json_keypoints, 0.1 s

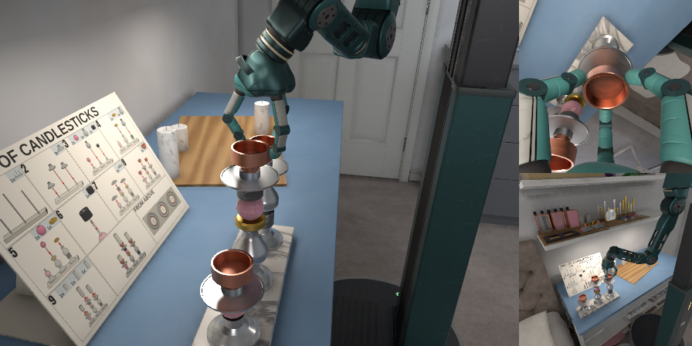R 273 349 990, 0 0 -100, -98 -20 0, 56, tips 0 -36 152, 32 18 152, -31 18 152. Base. Camera 112 1040 1285, 21 -87 -45, -97 -24 1
{"arm": {"points": [273.7, 349.4, 1110.2, 310.6, 356.9, 990.1, 236.3, 342.1, 990.2], "thumb": [0.0, -36.4, 152.3], "index": [31.7, 18.3, 152.3], "middle": [-31.0, 17.9, 152.4]}, "base": [0.0, 0.0, 0.000]}

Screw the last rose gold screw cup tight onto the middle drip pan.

{"arm": {"points": [274.6, 349.7, 1110.1, 302.6, 341.2, 990.0, 246.3, 358.6, 990.1], "thumb": [0.0, -34.4, 151.3], "index": [28.7, 16.3, 151.3], "middle": [-28.0, 15.9, 151.4]}, "base": [-0.1, 0.0, 0.000]}
